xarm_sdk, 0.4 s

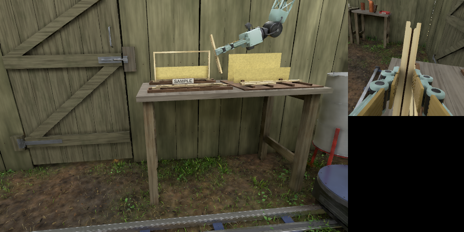R 719 -531 1033, 91 -22 -34, -24 -97 0, 26. Base. Camera 1362 509 1007, -31 -90 -30, -94 33 -3
arm.set_servo_cartesian([718.7, -530.8, 1033.3, -179.6, -70.0, -14.1])
arm.set_gripper_position(125)
base.move(0.0, 0.0, 0.0)

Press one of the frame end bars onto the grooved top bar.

arm.set_servo_cartesian([719.1, -530.8, 1033.1, -179.6, -69.9, -14.1])
arm.set_gripper_position(0)
base.move(-50.0, 13.1, 0.0)
